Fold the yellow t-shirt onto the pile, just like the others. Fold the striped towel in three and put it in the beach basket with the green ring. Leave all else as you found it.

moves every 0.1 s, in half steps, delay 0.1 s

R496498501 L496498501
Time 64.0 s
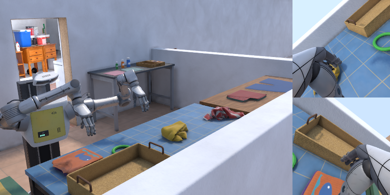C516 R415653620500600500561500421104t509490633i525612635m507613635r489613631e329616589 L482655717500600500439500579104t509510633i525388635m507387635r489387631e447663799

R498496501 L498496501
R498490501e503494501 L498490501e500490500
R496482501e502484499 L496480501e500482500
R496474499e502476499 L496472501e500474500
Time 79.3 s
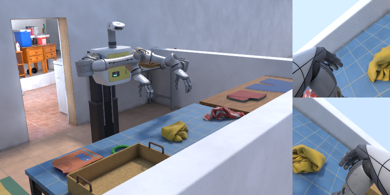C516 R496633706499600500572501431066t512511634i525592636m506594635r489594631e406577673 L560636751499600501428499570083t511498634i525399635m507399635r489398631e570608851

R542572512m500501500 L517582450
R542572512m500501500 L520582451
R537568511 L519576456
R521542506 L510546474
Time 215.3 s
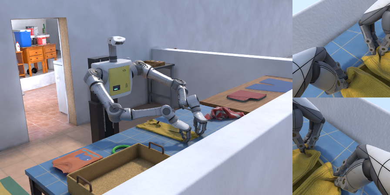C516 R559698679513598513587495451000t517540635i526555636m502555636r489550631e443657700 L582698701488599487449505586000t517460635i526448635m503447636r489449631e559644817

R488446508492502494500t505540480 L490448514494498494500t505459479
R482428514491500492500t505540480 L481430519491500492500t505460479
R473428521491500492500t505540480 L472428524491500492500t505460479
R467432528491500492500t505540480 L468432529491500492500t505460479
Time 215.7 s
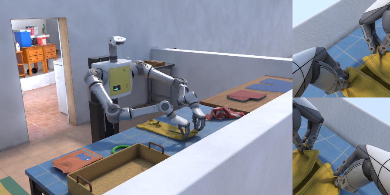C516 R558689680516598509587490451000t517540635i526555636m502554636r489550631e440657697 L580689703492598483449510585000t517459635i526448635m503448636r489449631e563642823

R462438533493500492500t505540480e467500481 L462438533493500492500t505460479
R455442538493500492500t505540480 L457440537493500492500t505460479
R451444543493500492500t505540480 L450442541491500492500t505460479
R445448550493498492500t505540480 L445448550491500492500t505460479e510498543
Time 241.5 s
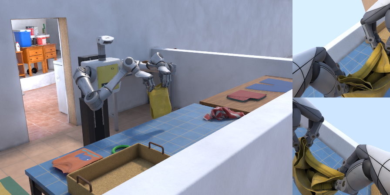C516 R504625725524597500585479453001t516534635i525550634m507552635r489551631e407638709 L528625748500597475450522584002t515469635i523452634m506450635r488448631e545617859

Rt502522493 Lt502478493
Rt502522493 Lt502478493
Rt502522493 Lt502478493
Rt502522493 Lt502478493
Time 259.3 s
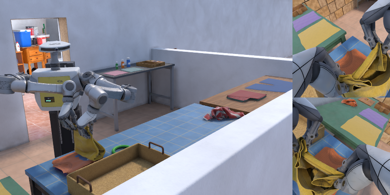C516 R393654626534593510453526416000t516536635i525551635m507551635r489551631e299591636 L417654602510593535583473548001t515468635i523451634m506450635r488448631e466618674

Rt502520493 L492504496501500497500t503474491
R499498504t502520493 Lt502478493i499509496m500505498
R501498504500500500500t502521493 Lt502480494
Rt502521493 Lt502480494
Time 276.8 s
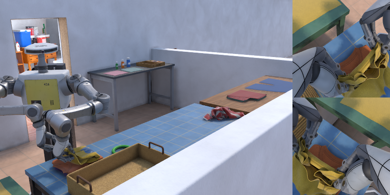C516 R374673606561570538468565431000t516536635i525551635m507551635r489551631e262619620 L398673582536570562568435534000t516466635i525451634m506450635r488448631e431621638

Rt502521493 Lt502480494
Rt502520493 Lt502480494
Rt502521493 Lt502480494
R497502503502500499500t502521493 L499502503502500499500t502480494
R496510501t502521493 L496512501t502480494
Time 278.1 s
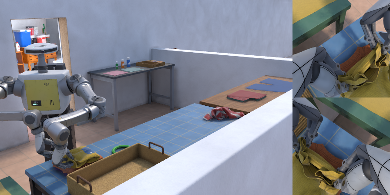C516 R372681604563566540471569434000t516536635i525551635m507551635r489551631e260625620 L396681581538566565566432531000t516466635i525451634m506450635r488448631e426625636

R497516503503500497500t502521493 L496516501501500497500t502480494
R496518501t502521493e497508503 L499516503501500497500t502480494
R496518501501500497500t502521493 L499516503501500497500t502480494
R498516501501500497500t502521493 L497516503501500497500t502480494
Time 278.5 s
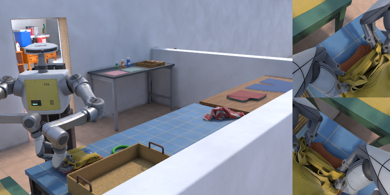C516 R372685604564565542472570435000t516536635i525551635m507551635r489551631e260628621 L396685581540564565565430530000t516466635i525451634m506450635r488448631e424627635

R499512503t502521493 L496512501502500499500t502480494
R499504503t502521493 Lt502480494
Rt502521493 Lt502480494
Rt502521493 L499498504t502480494
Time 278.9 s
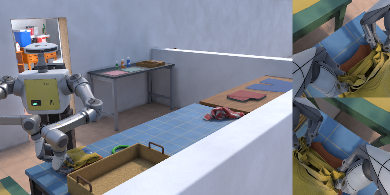C516 R372687604565564542472571435000t516536635i525551635m507551635r489551631e260630621 L396687581540563566564429529000t516466635i525451634m506451635r488448631e422628635

Rt502521493 Lt502477492i497509496m500505497
Rt502517494i497494497m499497498r500503500 Lt502480493i498506497m500502498r500498500
Rt500507498i500506501m500508500r499511501 Lt501491497i501491503m501491500r500491500
Rt499496499i501516502m500514500r500516501 Lt499502499i501481502m500482501r500479502
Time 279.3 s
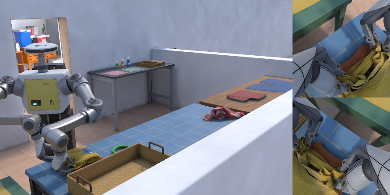C516 R372687604565564542472571435000t516536635i525552635m507552635r489553631e260630621 L396687581540563566564429529000t516466635i526451634m506450635r488447631e422628635

Rt499492500i501519501m500519500r500522503 Lt499506500i500478502m500478502r501484500
R496502501t498489500i499518499m500517501r500519501 Lt498509500i499481498m500480501r500487500
Rt499494500i498514498m500515501r500513499 Li498490499m500484501r501491500
Rt500498500i498509498m500512501r500511499 Lt500502500i499497500m500485501r500489500
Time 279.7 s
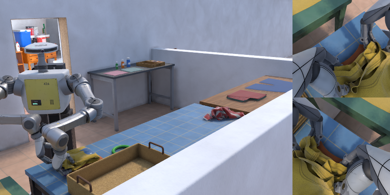C516 R372686605565564542472571435025t515529634i525572635m507567634r489569631e260629621 L396687581540564566564429530024t515471634i525428635m506434633r489432630e422627635

Ri500501500m499512501r500509500 Lm500486502r500490501
Rt500501500i501497501m500511502r500508501 L497504503502500499500i500501500m500486503r500490501
Rt501508499i501500501m500504502r500501502 Lt500499500m500486503
Rt502517496i500497499m500499501r500499502 Lm501486504r500492502
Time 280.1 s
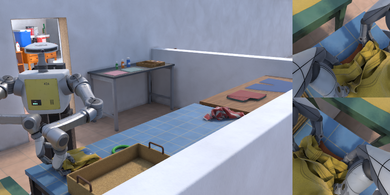C516 R372686605564564542472570435028t515529634i525575635m506571633r489573629e260629621 L396686581540564566564429530027t515472634i525427635m506430633r489427630e422627635

Rt502524493i499492498m500496500r500499502
R498506501501500497500t501516495i499493498r500499501 Lt500496500i500501500m500493503r500498502
Rt499504499i500497500r500500501 Lt501492498i500504499m500497501r499503502
R498502501t498494503i500502501m500501501r500500501 L494508500t501489498i500506499m500498501r499504501
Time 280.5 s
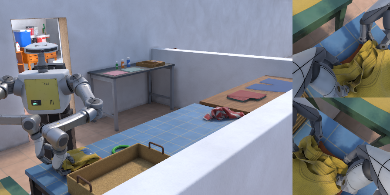C516 R372687604565564542472571435002t519549629i524569633m506566633r489568630e259629621 L396686581540564566564429530024t515469634i525428635m507430633r489428630e422627635

R492502494t498492504i500504502m500502502r500500501 L490506495t500494498i500504499r500503501
R486502488t498493503i500503501r500500501 L484504490t499499500i500501500
R482502483t499495502m500502502r500500501 L481502487t499502501m500494503r500500501
R480502483r500499501 L481502485t499503501i500499501m500493503
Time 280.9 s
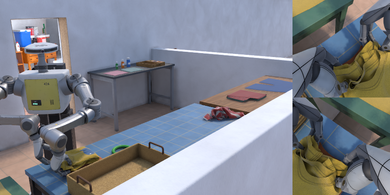C516 R370687602565564542473571435011t517541633i524573635m506564633r489566631e258630622 L394687579540564566564429529013t517463632i525432634m506435632r489433631e420628633

R482500485501500497500 L481502487r500501500
R485498486t499498500 L482498489m500497501r500502500
R483496487 L482496489t500501501
R483496487i501501500 L484496488
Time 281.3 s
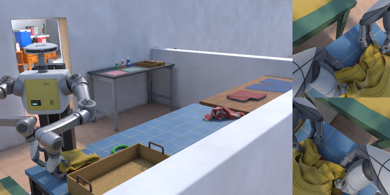C516 R367688599565563542473572436015t517539633i524573635m506566635r489565632e256630622 L390688575540563567564429529019t516465633i525431635m507429635r489434631e413627631

R482498485 L481498487
R482492485 L483492487t499505500i500496500m500499500r500492500
R485474486495500504500 L484474488495502504500
R486460490492500509500t500499500 L485458492492500507500t499505500
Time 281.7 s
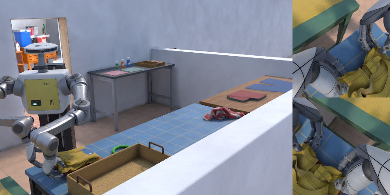C516 R363686595565563542473571435016t517538633i525574635m506567635r489565632e253629622 L387687572540563566564429529023t515468634i525429635m507428635r489431631e405626628

R489454491490500509500t499494501i500496501m500503501r500505500 L487454494490500509500
R489454491490500509500t498491501i500499501m500506501r500508500 L489454493490500509500t500501500e503476495
R486456490490500509500m500506500 L487454492490500509500e503472495
R491450497490500509500 L494448494490500509500
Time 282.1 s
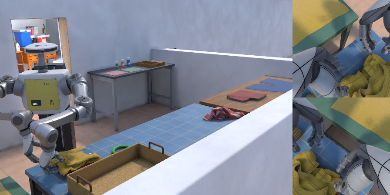C516 R361677592561570537468565431024t515531634i525572636m506571636r489571632e253622621 L384677569536570562569436533028t515471634i525427635m507428635r489427631e408622628

R500440519489500510500e511448494 L517440507489500510500
R511430541487500513500 L536430520487498513500
R518426549486500515500 L546426525486498515500
R519426551486498515500 L545426521486500515500
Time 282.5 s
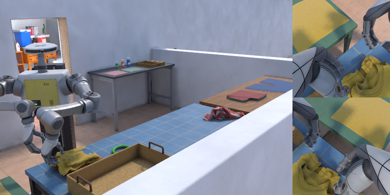C516 R361666595556577532464557426028t515529634i525573636m506573635r489573632e255611619 L387667569531577556573443538028t515471634i525427635m507428635r489427631e420616632

R515428548486498515500 L544428519486500515500
R513428546487500513500 L542428518488500514500
R514428548487500513500 L542426520487500513500
R511438541489500512500 L535438518489500512500
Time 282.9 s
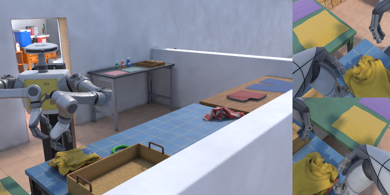C516 R364649606546586522458543420028t515529634i525573636m506573635r489573632e262597620 L398650573521586546579458544028t515471634i525427635m507428635r489427631e434611640

R506466523494500508500 L519466513
R500490506
L496500499
L496498499
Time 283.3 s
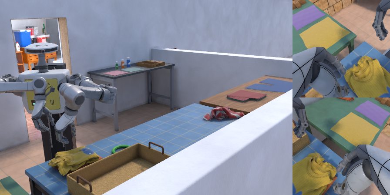C516 R366643610542589518456538419028t515529634i525573636m506573635r489573632e267590621 L402644575517589542581463545028t515471634i525427635m507428635r489427631e440609644

R499498504
hold
R502496506
L497498503
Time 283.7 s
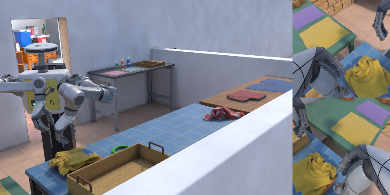C516 R366643610542589519456538419028t515529634i525573636m506573635r489573632e267590621 L402644575517589543581463545028t515471634i525427635m507428635r489427631e440609644

R499498503 L497498503
hold
hold
R496528495501500497500t500498500i500502500m500501500r500502500e497518497 L489528504499498498500t499503500i500497500m500496500r500497500e494510496
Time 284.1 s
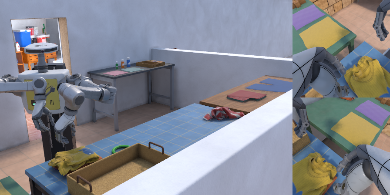C516 R366643610542589519456538419028t515529634i525573636m506573635r489573632e267590621 L402644575517589543581463545028t515471634i525427635m507428635r489427631e440609644

R495558485t499496500i500504500m500504500r500504500 L480558502501498496500t499504500i500496500r500496500e491522492
R495572478503500495500 L475572500503500497500
R497572478503498495500 L472570499503500497500
R495570478503500495500 L473570502503500495500m500499500
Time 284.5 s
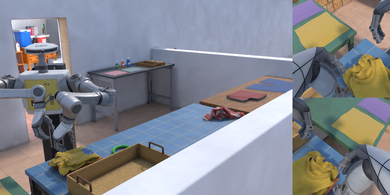C516 R366655606544587520457540419035t514525634i525576636m506577635r489577632e266596620 L398656575519588545580460545035t514475634i525424635m507424635r489423631e439613643

R496568480503500497500 L476570504503500495500
R496568482503500495500e495548497 L476570504503498497500
R496566482503500495500 L478568503503498497500
R502552493 L488552508
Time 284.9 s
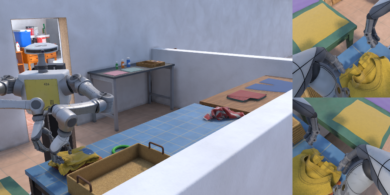C516 R366671602546586523459544420036t514525634i525577636m506577635r489577632e264607619 L393671575521586547578456545036t514475634i525424635m507423635r489423631e436620642

R510538505 L499536515
R516526512 L507526521
R514526512 L509526520
R514528510 L506526519
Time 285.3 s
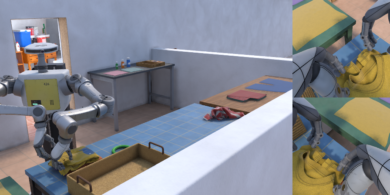C516 R368679602547585524459544420036t514525634i525577636m506577635r489577632e266614619 L393680578522585547578456544036t514475634i525423635m507423635r489423631e437625643

R511526509 L504526518
R506516506 L502514512
R501504504
hold
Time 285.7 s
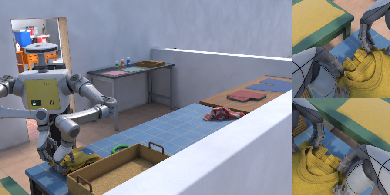C516 R371684603547585523459544420036t514525634i525577636m506577635r489577632e269618620 L395684580521585547578456544036t514475634i525423635m507423635r489423631e439628646

hold
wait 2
R496498499 L498498501
R495498497 L496498499
hold
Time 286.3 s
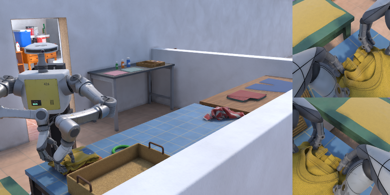C516 R371684603547585523459544420036t514525634i525577636m506577635r489577632e269618620 L395684580521585547578456544036t514475634i525423635m507423635r489423631e439628646

hold
L499498503
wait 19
R498500501t501503500i500496500m500498500r500497499 Lt500498500i500501500m500501500r500502500
Rt501507500i500493500m500495500r500494499 L496500501t501495500i500504500m500504500r500505500
R496500501 Lr500505500
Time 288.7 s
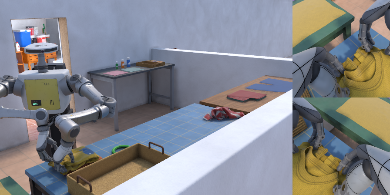C516 R370684603547585523459544420035t514525634i525576636m506577635r489577632e269618620 L394684580521585547578456544035t514475634i525424635m507423635r489423631e439628645

R496500501t501505500i500493500m500495500r500496500 L496502501t501496500i500504500m500504500r500505500
R497500499t501504500i500493500m500495500r500496500 L496500501t501496500i500504500m500504500r500505500
R497500499t501504500i500493499m500495500r500496500 L496500501i500504500m500504500r500505500
R498502501t501504500i500493499m500495500r500496500 L496500501t501497500i500504500m500504500r500505500
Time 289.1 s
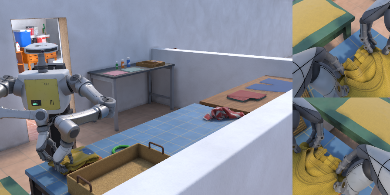C516 R370684602547585523459544420020t516532634i525567636m506570635r489570631e269618620 L394685580521585547578456544025t515470634i525429635m507428635r489430632e439629645

Rt501505500i500494500m500495500r500496500 L496500501t501497500i500504500m500504500r500506500
R496500501t501505500i500495500m500495500r500496500 L496500501t501496500i500504500m500504500r500506500
R496500501t501505500i499495500m500495500r500496500 L496500501i500504500m500504500r500506500
R498500501t501505500i499494500m500495500r500496500 L496500501t501496500i500505500m500504500r500506500
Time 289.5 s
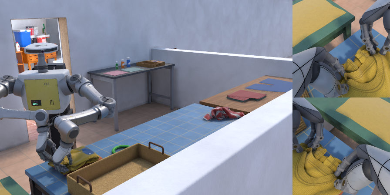C516 R370685602547585523459544420009t516537634i525560636m506565635r489566631e269619620 L394685579521585547578456544017t516466634i525433635m507433635r489436632e438629645

R498500501t501505500i500494500m500495500r499496500 L496500501t501496500i500505500m500504500r500506500
R497500499t501505500i500494499m500495500r499496500 L496500501t501496500i500505500m500504500r500506500
Rt501505500m500495500r500496500 L496500501t501496500i500505500m500504500r500506500
R498500501t501506500m500495500r500496500 Lt501496500i500505500m500504500
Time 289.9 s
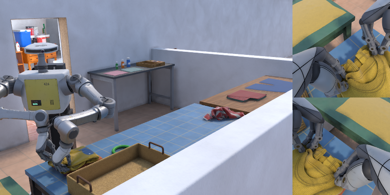C516 R370685602547585523459544420000t517542635i525554636m506558636r488560631e269619620 L393686579521585547578456544007t517462634i525439635m507438635r489444632e438629645

Rt501507499m500494499r500496500 Lt501495500i500505500m500505500
Rt502517494i497491497m500496498r500494500 Lt501495500i500506499m500505500
Rt504531486i495483492m499492495r500495500 Lt501495500i500506499m500505500
Rt505540478i493476488m499490493 Lt501494500m500505500
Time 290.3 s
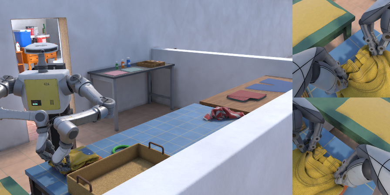C516 R370686601547585523459544420000t518545635i526554636m507553636r488555631e269619620 L393686579521585547578456544000t517458635i525445636m507444635r489448632e438629645

Rt505539478m499490494 Lt501493500
R496496501t505538479 L498494501t501494498i499502499m500501499
R494486502t505537480e497488499 L496486499t503478492i496511496m499507497
R494478500t504535480m500496498 L495480497t504465483i494518491m499511494
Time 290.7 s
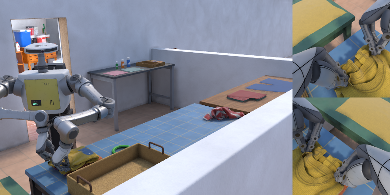C516 R370685601547585523459544420000t518549634i526555636m505547631r488552631e268619620 L393686579521585547578456544000t517456636i526447635m507447636r489448632e437629644

R493476498t504535481 L495476497t505460478i493523488m499513493
R493478498t504534480 L495476497t505461478
R493476498t504534480 L495476497t505463479
R494478500t504534480m501499499 L495478497t504466480i491524488m500505497
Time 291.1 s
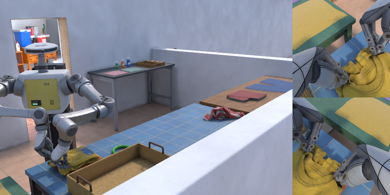C516 R369681601547585523459544420000t519551634i526556636m505545630r488551631e267616619 L392682578521585547578456545000t519449634i527445636m505455632r489448632e437627643

Rt504534481 Lt504466481m500502499
R496494501t499495501i499499499m501510505r500504500 Lt504467481
Lt499506501i497501499m501488505r500496500
Ri499499499
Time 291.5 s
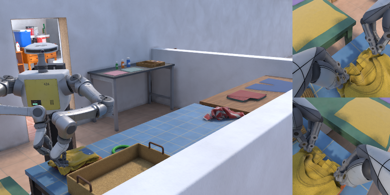C516 R368678600547585523459544420000t519551634i526557637m506546631r488552631e266614619 L392679577521585547578456545000t519448633i528444636m506457630r489448632e436626643

Rt500502498i498495498m500506503 Lt499506501i498501499m500488505
Rt500501499i499495499 Lt500499499i498506498m500491504
Rt500499500i499496499m500506503 Lt501494498i499507498m500495503
Rt500500499 Lt500500499i499504499m500494503
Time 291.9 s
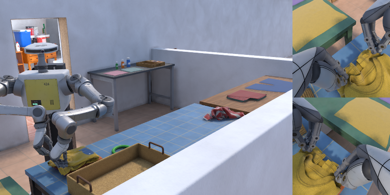C516 R368678600547585523459544420000t518549633i526558637m506548632r488555631e266614619 L392679577521585547578456544000t518451633i526442636m506452632r489445632e436626643

hold
Lt500501500i499503499
hold
R501498504497500503500t499497501i500501500m500509503r500504501 L497496505496500501500t499504501i500499500m500491504r500497500
R504498505494500506500t497485502i502511501m500514503r500513501 L499494509493500504500t497515501i501490501m500486503r500491500
